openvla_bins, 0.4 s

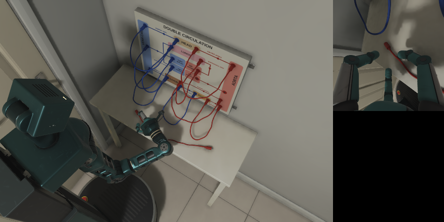R -128 46 1374, -44 -31 85, 33 82 47, 52, tips 0 -34 153, 30 17 153, -30 17 153. Base. Camera 1262, -2 -50 -87

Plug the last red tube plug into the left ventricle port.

117 115 147 128 128 128 42 128 140 128 117 122 128 138 122 128 128 128 128
